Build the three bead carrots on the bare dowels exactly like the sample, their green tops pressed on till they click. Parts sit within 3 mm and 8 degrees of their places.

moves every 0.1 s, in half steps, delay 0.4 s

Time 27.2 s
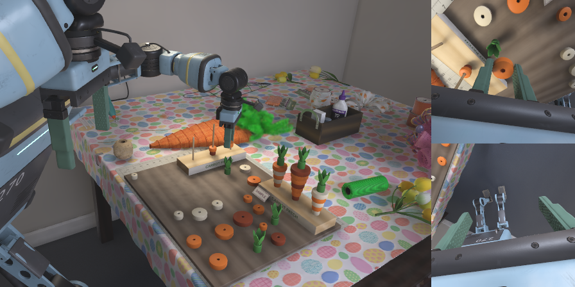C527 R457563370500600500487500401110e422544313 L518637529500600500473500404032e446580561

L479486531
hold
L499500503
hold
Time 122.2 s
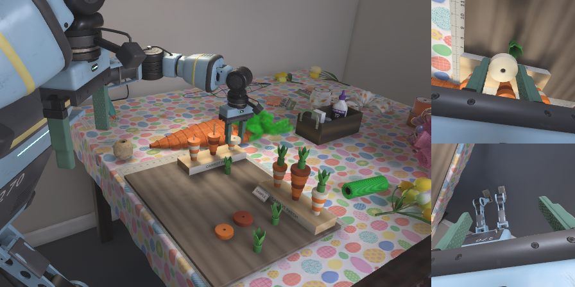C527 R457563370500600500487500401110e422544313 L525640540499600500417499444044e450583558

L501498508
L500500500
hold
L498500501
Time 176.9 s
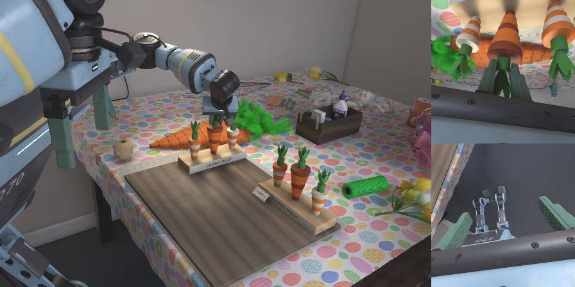C527 R457563370500600500487500401110e422544313 L507631550492581558401500487022e447573559

L499482498
L499468498498500501500
L500460496488500499500
L501460493479500496516
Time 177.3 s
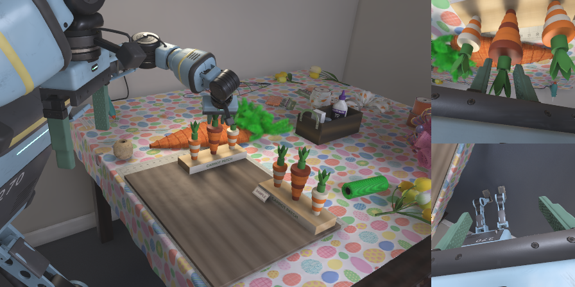C527 R457563370500600500487500401110e422544313 L507630550492581559401500487044e447573559

L501456493472500495500
L500452491467500495500
L500450491465500496500
L502450490465500496500
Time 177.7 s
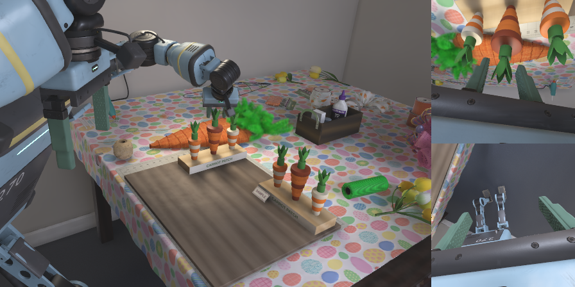C527 R457563370500600500487500401110e422544313 L507622549493585552401500487058e445571560

L501450488465500496500e482486508
L501452488465500496500
L502454490467500495500
L501460493472500497500
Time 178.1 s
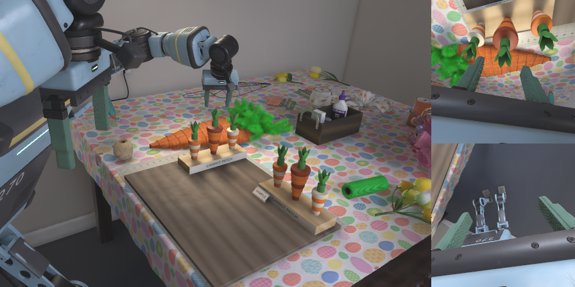C527 R457563370500600500487500401110e422544313 L508611547496596528401500487060e440570564

L501466493481500497500
L501474493
L500486496497500499500
hold
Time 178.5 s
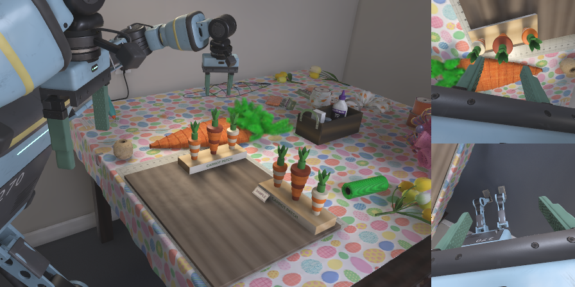C527 R457563370500600500487500401110e422544313 L508601545499600504401500487060e437568565

hold
hold
L500500500
hold
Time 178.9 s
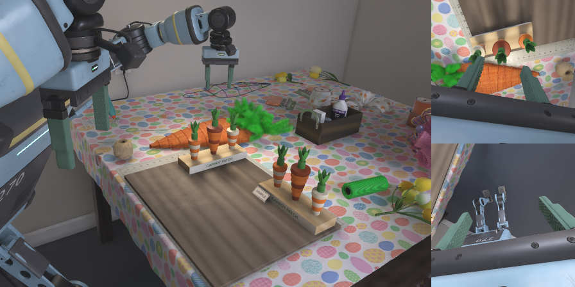C527 R457563370500600500487500401110e422544313 L508597544500600500401500487060e437567565

hold
hold
hold
hold
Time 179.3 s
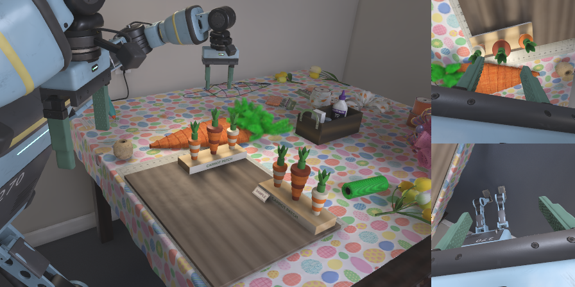C527 R457563370500600500487500401110e422544313 L508598544500600500401500487060e437567564

hold
hold
hold
hold
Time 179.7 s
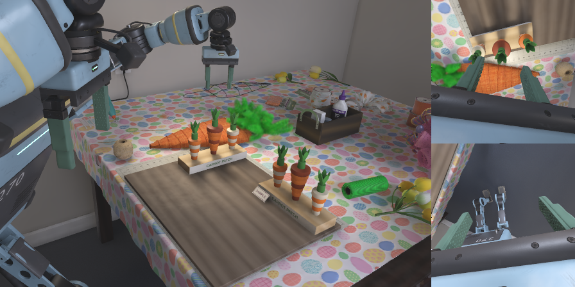C527 R457563370500600500487500401110e422544313 L508598544500600500401500487060e437567564

done
